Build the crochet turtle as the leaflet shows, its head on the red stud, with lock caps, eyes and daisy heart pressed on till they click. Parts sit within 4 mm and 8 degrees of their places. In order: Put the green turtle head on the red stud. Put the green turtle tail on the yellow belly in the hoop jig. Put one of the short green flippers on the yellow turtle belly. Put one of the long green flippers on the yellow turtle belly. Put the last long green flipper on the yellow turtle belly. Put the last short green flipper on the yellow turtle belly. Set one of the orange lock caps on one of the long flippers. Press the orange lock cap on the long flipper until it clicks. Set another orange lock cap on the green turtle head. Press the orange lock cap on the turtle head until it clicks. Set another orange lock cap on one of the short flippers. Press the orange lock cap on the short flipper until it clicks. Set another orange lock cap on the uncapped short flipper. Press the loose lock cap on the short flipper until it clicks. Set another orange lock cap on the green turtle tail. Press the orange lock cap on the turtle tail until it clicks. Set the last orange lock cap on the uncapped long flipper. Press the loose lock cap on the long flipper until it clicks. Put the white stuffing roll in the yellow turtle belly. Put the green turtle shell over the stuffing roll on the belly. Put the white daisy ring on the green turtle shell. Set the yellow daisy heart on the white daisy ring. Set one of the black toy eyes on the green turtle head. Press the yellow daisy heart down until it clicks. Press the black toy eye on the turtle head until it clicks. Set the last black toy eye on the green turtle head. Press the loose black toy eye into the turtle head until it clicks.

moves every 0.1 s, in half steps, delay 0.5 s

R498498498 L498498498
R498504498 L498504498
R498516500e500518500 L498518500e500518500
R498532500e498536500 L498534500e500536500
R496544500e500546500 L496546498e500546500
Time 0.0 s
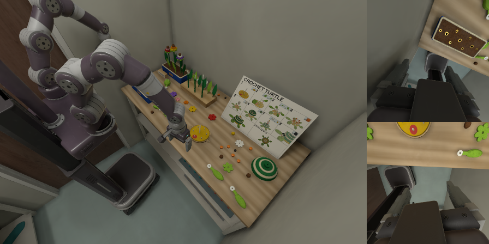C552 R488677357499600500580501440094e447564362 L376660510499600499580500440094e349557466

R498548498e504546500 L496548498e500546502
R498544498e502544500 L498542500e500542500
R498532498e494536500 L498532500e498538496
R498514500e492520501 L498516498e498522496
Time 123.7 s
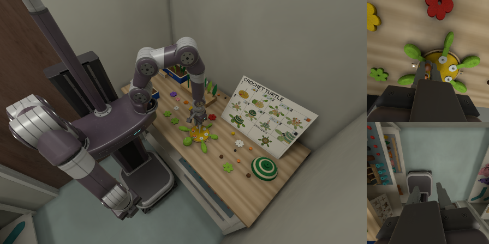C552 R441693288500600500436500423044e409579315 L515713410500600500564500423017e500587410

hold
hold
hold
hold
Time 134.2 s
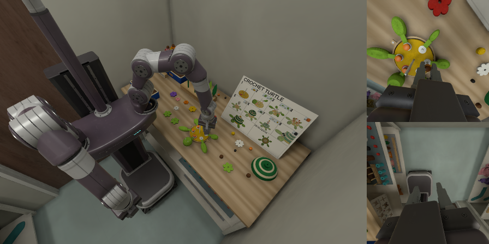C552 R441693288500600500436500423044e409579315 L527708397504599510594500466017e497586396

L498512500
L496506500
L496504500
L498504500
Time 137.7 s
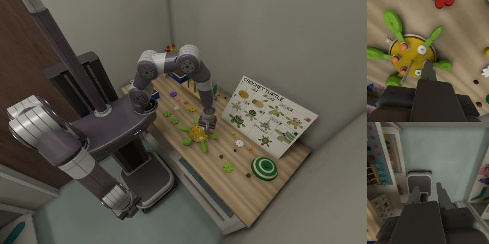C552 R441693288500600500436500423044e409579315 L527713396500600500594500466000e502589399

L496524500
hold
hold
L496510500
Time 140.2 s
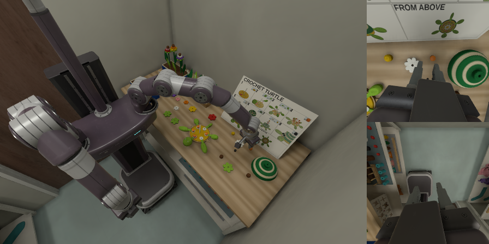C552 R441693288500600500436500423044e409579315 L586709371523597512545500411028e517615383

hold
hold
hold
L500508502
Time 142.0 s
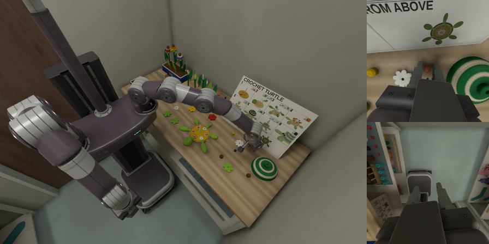C552 R441693288500600500436500423044e409579315 L591720372525596512542500409028e519628383

hold
L496484502
L490472505500498500500
L469466515498490500500
L446470529496480502500
L423474542493458507500
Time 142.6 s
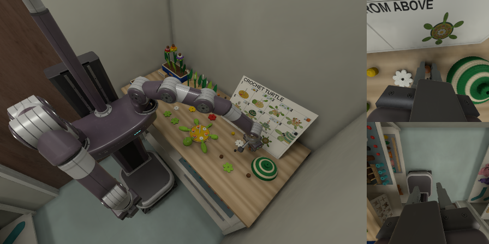C552 R441693288500600500436500423044e409579315 L591720372525596512542500409017e519628383

L408478550491436509500
L400482554491422509500
L400486554493414511500
L402490552495410510500
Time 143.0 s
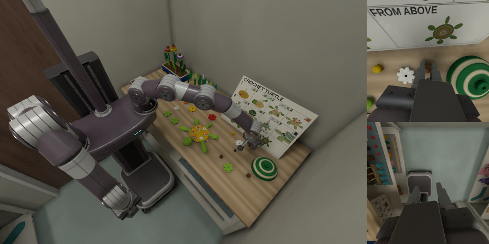C552 R441693288500600500436500423044e409579315 L588716373525596512545499411017e518621383

L406490550499408508500
L406490550503408508500
Re500502500 L406490550507412507500e488468519
L408492550508418505500
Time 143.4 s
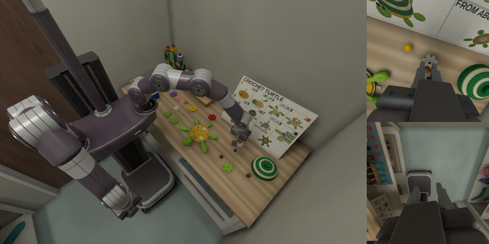C552 R441693288500600500436500423044e409579315 L571711382516598514578496437017e513606388

L412494547510426503500
L423494540510442503500
L439494533508456503500
L454496524506470501500
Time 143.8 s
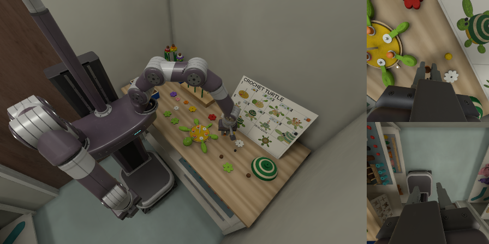C552 R441693288500600500436500423044e409579315 L548709394497598518600501508017e507595393

L467496517504482502500
L481496512502490502500
L491498507502494500500
L494498502
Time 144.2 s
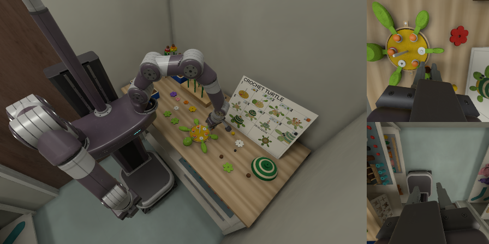C552 R441693288500600500436500423044e409579315 L532708403487597520586501550017e505591397

hold
hold
hold
hold
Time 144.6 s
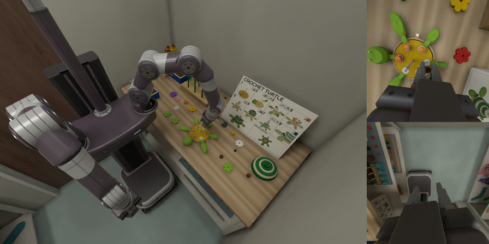C552 R441693288500600500436500423044e409579315 L525707407482596521577500564017e503590399

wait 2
L494508502
L492518505
L493522507
L494520504
L496512502
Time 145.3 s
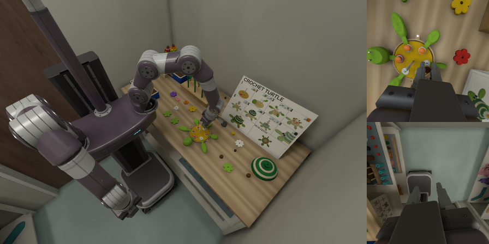C552 R441693288500600500436500423044e409579315 L525707407483596521576500564017e503590399

L498506500
L498506500
L498506500
L498504500
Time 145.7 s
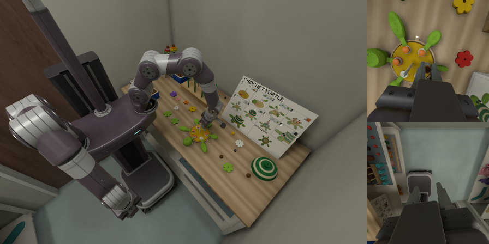C552 R441693288500600500436500423044e409579315 L524711408482596521576500564017e504592399

L498502500
hold
hold
hold
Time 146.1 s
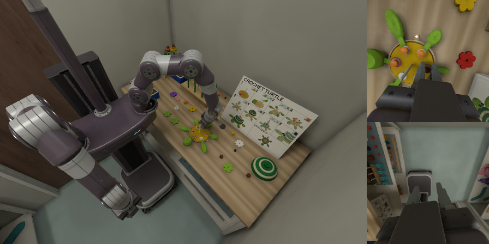C552 R441693288500600500436500423044e409579315 L524713408482596521576500564017e505594399

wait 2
L496498500500500500510
L496498500500500500508
L498498500
hold
L498494500498500498500
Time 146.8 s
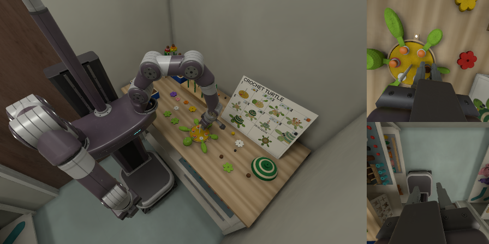C552 R441693288500600500436500423044e409579315 L524714408483596521576500564017e505595399

L500488498496500494500
L500488496489500491500
L500492496481500486500
L500496496476500482500
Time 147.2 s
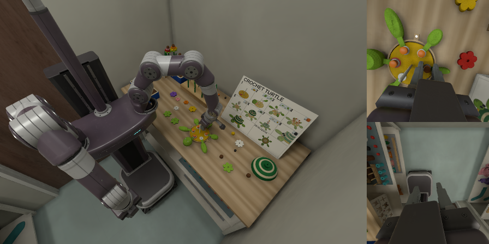C552 R441693288500600500436500423044e409579315 L524714408482596521576500564025e505595399

L502496498479500484500
L502496498485500487500
L500496498489500491500
L498498500494500495500
